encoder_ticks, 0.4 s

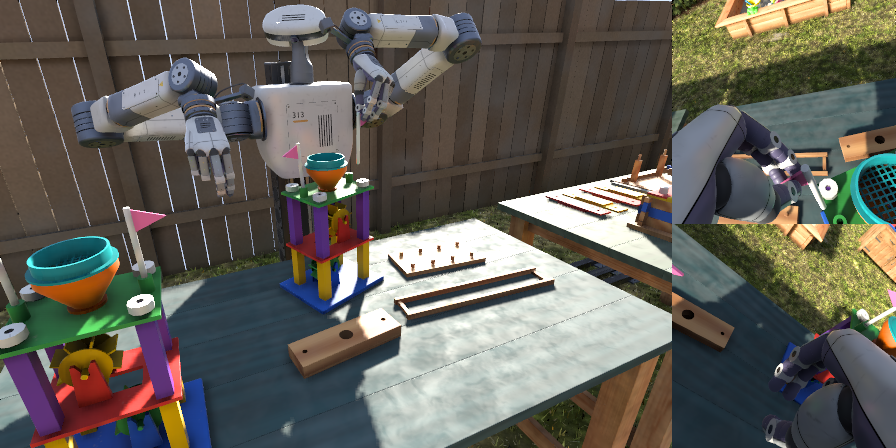R joints 110 77 -87 124 79 -80 47, 480 -319 302, 0 0 -100, 100 0 0, 21, tips 15 29 124, 24 64 126, 6 65 125, -10 40 66, -21 39 59. L joints 129 28 -87 118 89 -91 116, 443 14 409, 11 -29 -95, -94 -34 0, 0, tips 15 -40 124, 24 -53 125, 6 -53 125, -10 -42 56, -22 -42 51. Torso joints 590. Base. Camera 1243 -389 529, -85 34 -40, 39 92 -4
3297,2926,1059,3453,2948,1132,2582,21,15,29,124,24,64,126,6,65,125,-10,40,66,-21,39,59,3515,2369,1053,3388,3066,1015,3372,0,15,-40,124,24,-53,125,6,-53,125,-10,-42,56,-22,-42,51,590,0,0,2048

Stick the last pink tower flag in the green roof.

3297,2926,1059,3454,2948,1132,2583,21,15,29,124,24,64,126,6,65,125,-10,40,66,-21,39,59,3527,2334,1053,3412,3077,1011,3436,0,16,-50,120,22,-47,123,5,-48,122,-10,-42,57,-21,-42,51,590,0,0,2048
